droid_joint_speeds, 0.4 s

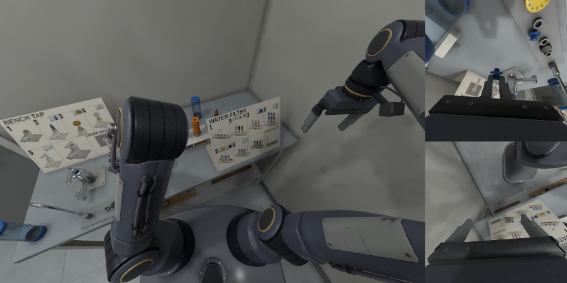R joints 34 -9 20 89 -16 95 -16, 316 -372 394, 0 0 -100, 0 100 0, 110. L joints -57 49 -86 132 23 10 29, 368 376 141, 24 52 -82, -90 43 1, 13. Torso joints 575. Base. Camera 45 -6 720, 59 -4 -80, -7 -100 0

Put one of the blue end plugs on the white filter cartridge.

[0.00, 0.00, 0.00, 0.00, 0.00, 0.00, 0.00, 0.00, -0.41, 0.48, 0.00, -0.27, 0.06, 0.13, 0.19, 1.00, 0.000, 0.000, 0.000, 0.000]
